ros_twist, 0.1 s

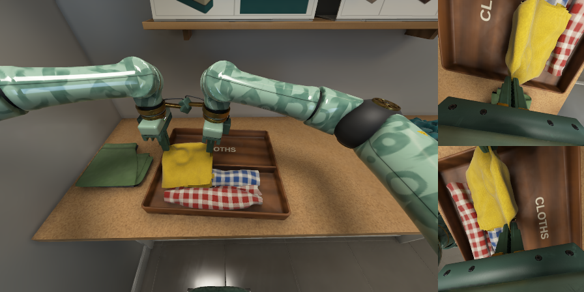R 517 30 928, 0 15 -99, 100 -6 0, 3. L 522 171 930, 0 0 -100, -100 4 0, 3. Base. Head 0 46. Camera 194 0 1267, 70 0 -72, 0 -100 0

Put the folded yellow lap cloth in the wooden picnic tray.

right_twist: {linear: {x: 0.070, y: 0.000, z: -0.034}, angular: {x: 0.00, y: 0.00, z: 0.00}}
right_gripper: {position: 0.003}
left_twist: {linear: {x: 0.065, y: 0.002, z: -0.037}, angular: {x: 0.00, y: 0.00, z: 0.00}}
left_gripper: {position: 0.003}
cmd_vel: {linear: {x: 0.000, y: 0.000}, angular: {z: 0.00}}
head: {pan: 0.00, tilt: 0.00}
